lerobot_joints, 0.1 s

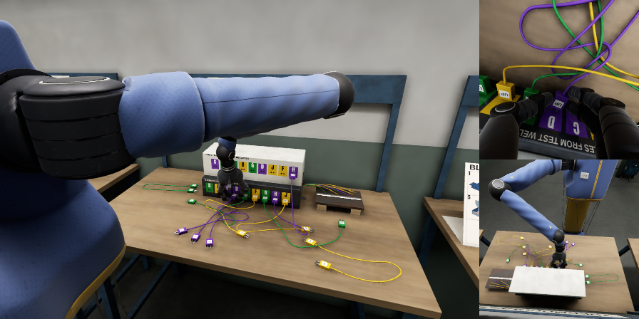R joints 91 41 -114 107 -58 -24 49, 791 -221 46, 34 0 -94, -21 98 -7, 23, tips 0 -22 175, 15 24 179, -15 23 178. Torso joints 814. Base. Camera -222 -562 667, 88 27 -38, 29 -96 -2
{"j1.pos": 90.6, "j2.pos": 41.5, "j3.pos": -114.1, "j4.pos": 107.2, "j5.pos": -57.9, "j6.pos": -24.3, "j7.pos": 49.0, "grip.pos": 15, "thumb_x.pos": 0.0, "thumb_y.pos": -22.2, "thumb_z.pos": 174.7, "index_x.pos": 15.2, "index_y.pos": 24.0, "index_z.pos": 178.5, "middle_x.pos": -15.2, "middle_y.pos": 23.0, "middle_z.pos": 177.5, "t1.pos": 814.5, "forward.pos": 0.0, "left.pos": 0.0, "turn_left.pos": 0.0}

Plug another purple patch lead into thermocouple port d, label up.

{"j1.pos": 90.3, "j2.pos": 41.7, "j3.pos": -114.3, "j4.pos": 107.3, "j5.pos": -56.8, "j6.pos": -24.7, "j7.pos": 48.0, "grip.pos": 15, "thumb_x.pos": 0.0, "thumb_y.pos": -21.5, "thumb_z.pos": 174.8, "index_x.pos": 15.2, "index_y.pos": 22.2, "index_z.pos": 178.3, "middle_x.pos": -15.2, "middle_y.pos": 22.5, "middle_z.pos": 177.5, "t1.pos": 816.9, "forward.pos": -0.2, "left.pos": 0.0, "turn_left.pos": 0.0}
